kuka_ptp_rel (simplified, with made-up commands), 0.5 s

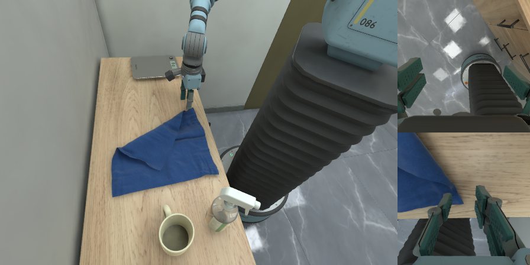R joints -30 68 112 58 -73 -109, 210 -433 857, -5 -3 -100, -75 -66 6, 38. L joints 64 0 44 0 -108 0, 552 212 1004, 0 0 -100, 0 -100 0, 120. Torso joints 422. Camera 716 -206 1374, -59 -18 -79, -44 89 13

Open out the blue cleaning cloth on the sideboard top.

R: PTP_REL {A1 6.74, A2 -5.00, A3 -0.71, A4 -1.89, A5 -7.28, A6 -3.85}
L: PTP_REL {A1 0.19, A2 0.05, A3 -0.50, A4 0.04, A5 0.28, A6 -0.03}
